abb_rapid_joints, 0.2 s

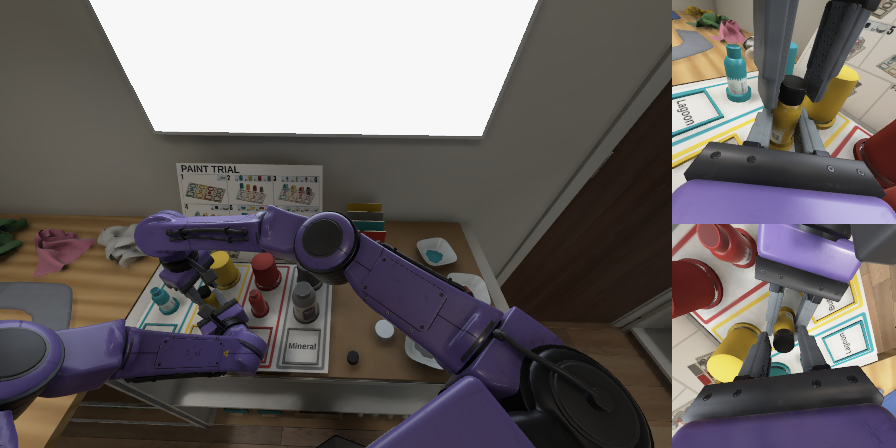R joints 93 -14 67 40 -42 -92 38, 575 87 111, 0 0 -100, -65 76 0, 39. L joints 95 2 38 97 -124 -108 -1, 578 88 63, 94 25 -24, 26 -97 0, 32. Torso joints 762. Base. Camera 122 -38 681, 63 -34 -70, -47 -88 0
T_ROB_R: MoveAbsJ [93.4,-13.9,66.7,39.9,-41.5,-92.4,38.1], vmax, fine, tool0;
T_ROB_R: g_MoveTo 38.9;
T_ROB_L: MoveAbsJ [94.8,2.3,37.5,96.6,-124.0,-108.4,-1.0], vmax, fine, tool0;
T_ROB_L: g_MoveTo 31.8;
Set_torso [762.3];
Set_base [0.0,0.0,0.0];

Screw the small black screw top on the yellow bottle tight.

T_ROB_R: MoveAbsJ [92.5,-13.6,68.7,39.8,-43.4,-93.3,21.2], vmax, fine, tool0;
T_ROB_L: g_MoveTo 24.0;
